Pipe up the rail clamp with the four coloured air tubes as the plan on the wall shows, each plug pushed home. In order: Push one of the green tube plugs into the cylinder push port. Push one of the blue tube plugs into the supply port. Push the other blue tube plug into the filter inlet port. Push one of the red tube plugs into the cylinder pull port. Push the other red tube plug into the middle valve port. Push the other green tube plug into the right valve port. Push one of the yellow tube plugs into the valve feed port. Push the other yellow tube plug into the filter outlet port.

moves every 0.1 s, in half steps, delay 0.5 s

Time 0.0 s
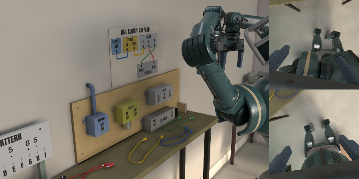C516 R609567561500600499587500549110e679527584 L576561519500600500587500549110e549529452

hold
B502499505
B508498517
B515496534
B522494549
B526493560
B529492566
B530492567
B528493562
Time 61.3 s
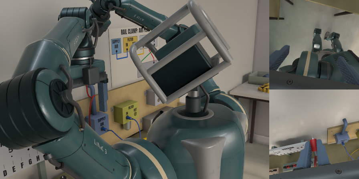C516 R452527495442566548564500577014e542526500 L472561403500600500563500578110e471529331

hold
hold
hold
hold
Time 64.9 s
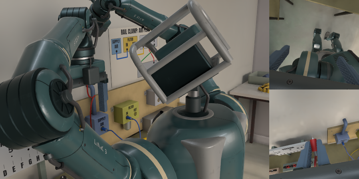C516 R452527495442566548564500577014e542526500 L472561403500600500563500578110e471529331

hold
hold
hold
hold
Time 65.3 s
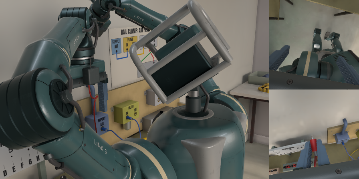C516 R452527495442566548564500577014e542526500 L472561403500600500563500578110e471529331

hold
hold
hold
hold
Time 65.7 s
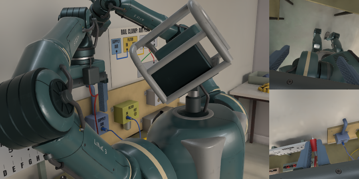C516 R452527495442566548564500577014e542526500 L472561403500600500563500578110e471529331

hold
hold
hold
hold
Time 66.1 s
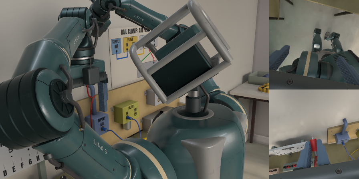C516 R452527495442566548564500577014e542526500 L472561403500600500563500578110e471529331

hold
hold
hold
hold
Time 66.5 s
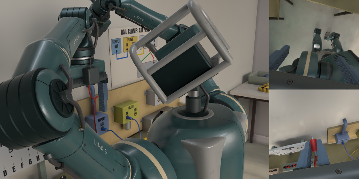C516 R452527495442566548564500577014e542526500 L472561403500600500563500578110e471529331

hold
hold
hold
hold
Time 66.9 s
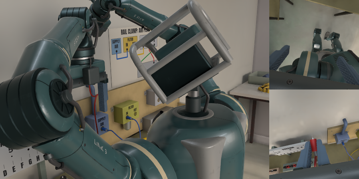C516 R452527495442566548564500577014e542526500 L472561403500600500563500578110e471529331

hold
hold
hold
hold
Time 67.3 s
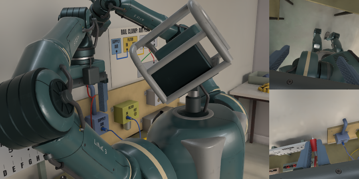C516 R452527495442566548564500577014e542526500 L472561403500600500563500578110e471529331

hold
hold
hold
hold
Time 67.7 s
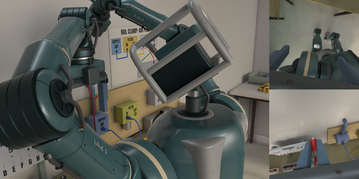C516 R452527495442566548564500577014e542526500 L472561403500600500563500578110e471529331

hold
hold
hold
hold
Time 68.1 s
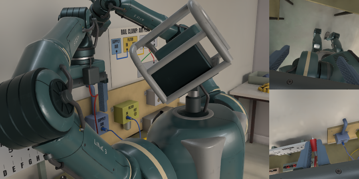C516 R452527495442566548564500577014e542526500 L472561403500600500563500578110e471529331

hold
hold
hold
hold
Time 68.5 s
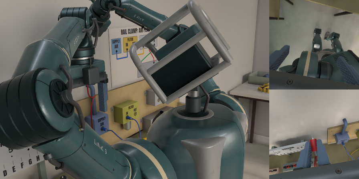C516 R452527495442566548564500577014e542526500 L472561403500600500563500578110e471529331

hold
hold
hold
hold
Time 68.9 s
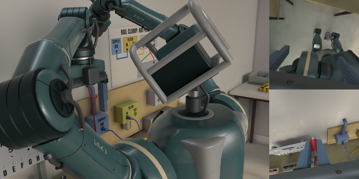C516 R452527495442566548564500577014e542526500 L472561403500600500563500578110e471529331

hold
hold
hold
hold
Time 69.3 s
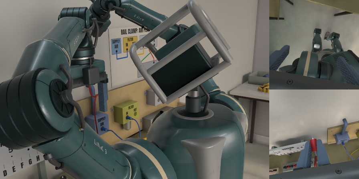C516 R452527495442566548564500577014e542526500 L472561403500600500563500578110e471529331

hold
hold
hold
hold
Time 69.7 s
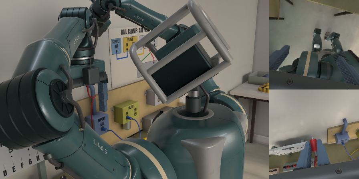C516 R452527495442566548564500577014e542526500 L472561403500600500563500578110e471529331

hold
hold
hold
hold
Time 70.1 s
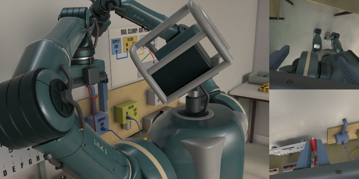C516 R452527495442566548564500577014e542526500 L472561403500600500563500578110e471529331

hold
hold
hold
hold
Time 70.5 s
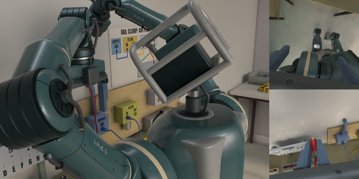C516 R452527495442566548564500577014e542526500 L472561403500600500563500578110e471529331

hold
hold
hold
hold
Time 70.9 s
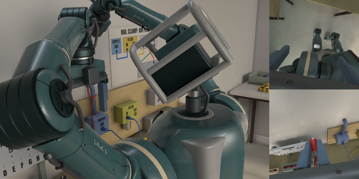C516 R452527495442566548564500577014e542526500 L472561403500600500563500578110e471529331

hold
hold
hold
hold
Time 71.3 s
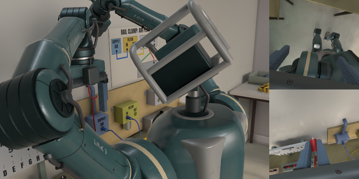C516 R452527495442566548564500577014e542526500 L472561403500600500563500578110e471529331

hold
hold
hold
hold
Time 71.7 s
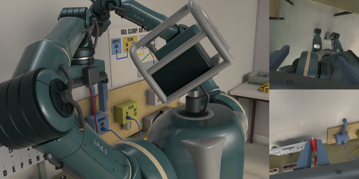C516 R452527495442566548564500577014e542526500 L472561403500600500563500578110e471529331

hold
hold
hold
hold
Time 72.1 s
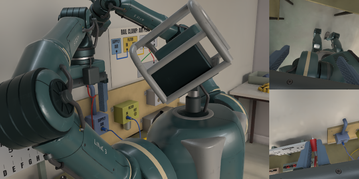C516 R452527495442566548564500577014e542526500 L472561403500600500563500578110e471529331

hold
hold
B500498500
B500496500
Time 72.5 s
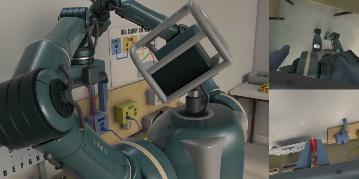C516 R452527495442566548564500577014e542526500 L472561403500600500563500578110e471529331

B500493500
B500489500
B500486500
B500484500
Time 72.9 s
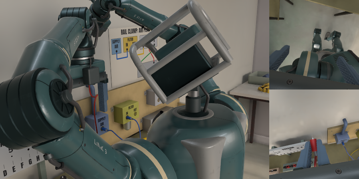C516 R452527495442566548564500577014e543526500 L472561403500600500563500578110e471529331

B500481500
B499478500
B499476500
B500474500
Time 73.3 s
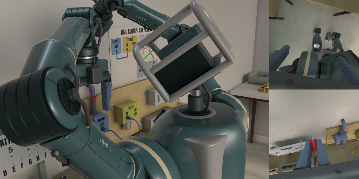C516 R455527498442566548564500577014e545526503 L475561406500600500563500578110e474529334

B500471500
B500469500
B499468500
B499466500
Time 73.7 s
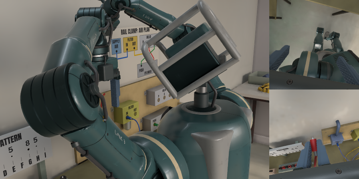C516 R461527505442566548564500577014e551526510 L481561414500600500563500578110e480529341

B500465500
B500463500
B499462500
B499462500
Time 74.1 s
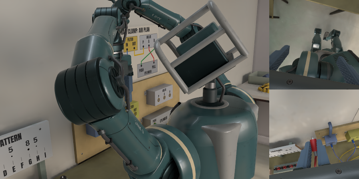C516 R470527516442566548564500577014e560526521 L490561424500600500563500578110e489529352

B500462500
B500461500
B499461499
B499461499
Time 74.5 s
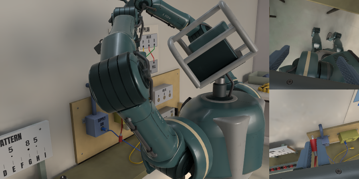C516 R480527528442566548564500577014e571526533 L500561436500600500563500578110e499529364

B500462500
B500463500
B499464500
B499464500
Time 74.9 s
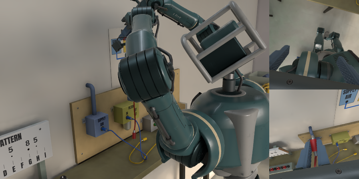C516 R491527541443566548564500577014e582526546 L511561450500600500563500577110e510529377

B500466500
B500468500
B500470500
B500471500
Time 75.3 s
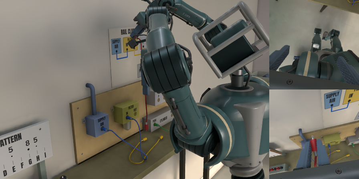C516 R502527554443566548564500577014e592526559 L522561462500600500563500577110e521529390

B499473500
B499476500
B500479500
R498500498 B500481500
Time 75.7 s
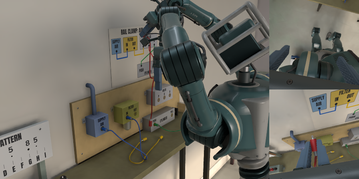C516 R511527565442566548564500577014e602526570 L531561473500600500563500577110e530529401

B500484500
B500487500
B500490500
B500493500
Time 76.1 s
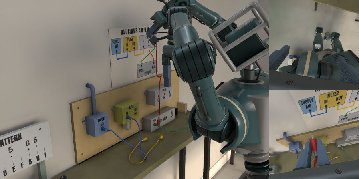C516 R518527573442566548564500577014e609526578 L538560482500600500563500577110e537529409

B500496500
hold
hold
hold
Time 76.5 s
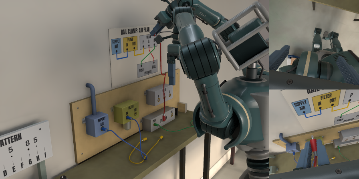C516 R522527578442566548564500577014e613526583 L542561486500600500563500577110e541529414

hold
hold
hold
hold
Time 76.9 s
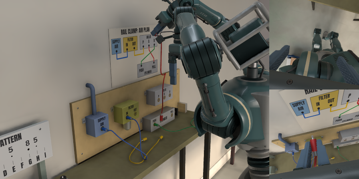C516 R523527579442566548564500577014e613526584 L543561487500600500563500577110e541529415

R497526505
R495554509498500498500
R492582515
R491598520497500496500
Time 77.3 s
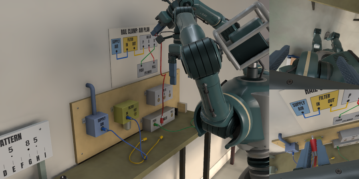C516 R523527579442566548564500577014e613526584 L543561487500600500563500577110e541529415

R496606527497498496500
R503604532495498497500
R512602538495500495500
R520598545495500495500e526536544
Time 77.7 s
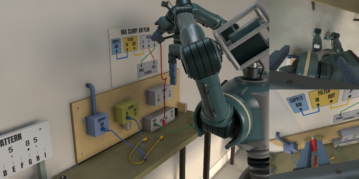C516 R522538580443567547564500577014e614529589 L543561487500600500563500577110e541529415

R527592552495500495500
R534586557495500493500
R538586561495500493500
R538584561495500493500
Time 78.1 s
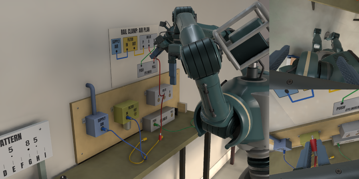C516 R522561587445570545563500577014e616537600 L543561487500600500563500577110e541529415

R538584561495500493500
R540582560495500493500
R540584560495500495500e549544526
R538584561495500495500
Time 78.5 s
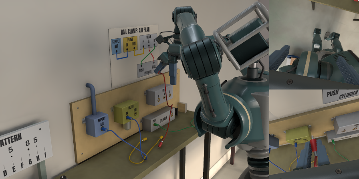C516 R529581600448574542563500577014e625547611 L543561487500600500563500577110e541530415

R538584561495502493500
R538584561495502493500
R538584561497500492500
R538586561497500492500
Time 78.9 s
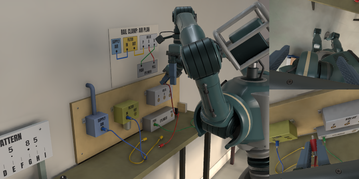C516 R538599613451578539563500578014e635558618 L543561487500600500563500577110e541529415

R538586557495500495500
R536586557493500495500e529532503
R536586557495500493500
R536586557495500493500
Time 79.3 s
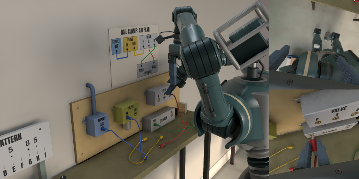C516 R546618627456582536563500577014e644568622 L543561487500600500563500577110e541529415

R538588557495500493500
R535586555495500493500
R530574548495500495500
R525560538497500494500
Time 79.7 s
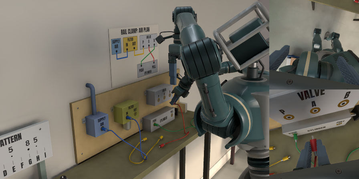C516 R554637639460586533563500577014e650576623 L543561487500600500563500577110e541529415

R519542527
R513528518498500498500
R508514509
R500504502
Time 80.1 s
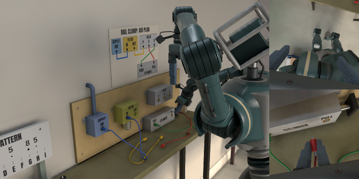C516 R562656651464589529563500578014e652583623 L543561487500600500563500577110e541529415

R500500500
hold
R500500502
R497500507
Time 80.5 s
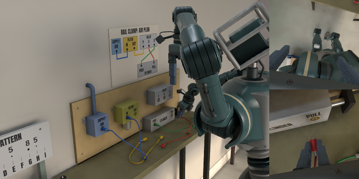C516 R565662656466590528563500578014e652585623 L543561487500600500563500577110e541529415

R494500513
R489500522
R486500529e478492502
R484500527500502500500e474494502
R481498521
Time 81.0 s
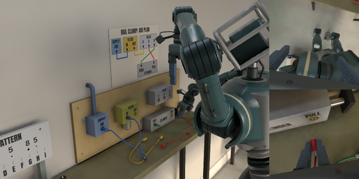C516 R565663656466590528563500577014e651585624 L543561487500600500563500577110e541529415

R484500515
R487500510
hold
R498498502
